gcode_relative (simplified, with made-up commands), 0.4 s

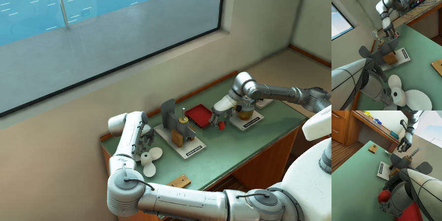R 590 -116 68, 0 0 -100, 27 96 -1, 28, tips 15 29 134, 26 73 135, 7 73 135, -11 46 60. L 663 256 96, -2 -1 -100, -28 96 0, 7, tips 17 -34 123, 19 -68 124, 7 -47 80, -11 -44 71. Camera -140 721 1123, 61 -43 -66, -59 -80 -2

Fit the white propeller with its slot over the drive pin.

T1 G91 G1 X0.0 Y0.0 Z0.0 A0.0 B0.0 C0.0 S13.5
T2 G91 G1 X-2.1 Y9.5 Z-11.6 A0.2 B-0.9 C0.4 S7.0
